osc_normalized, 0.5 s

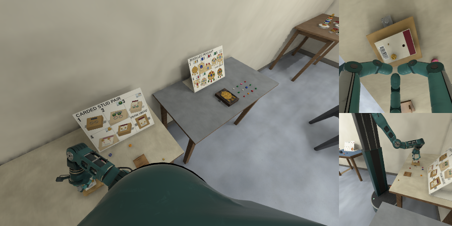R 297 384 74, 1 2 -100, 90 -43 0, 11, tips 0 -15 136, 12 7 136, -11 6 136. Base. Camera 102 -12 852, 58 -10 -81, -17 -99 0

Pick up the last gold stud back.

[0.078, -0.402, 0.213, 0.246, -0.110, -0.406, 0.57, 0.000, -0.038, 0.007, 0.030, 0.022, 0.000, -0.030, 0.015, 0.000, 0.000, 0.000, 0.000]
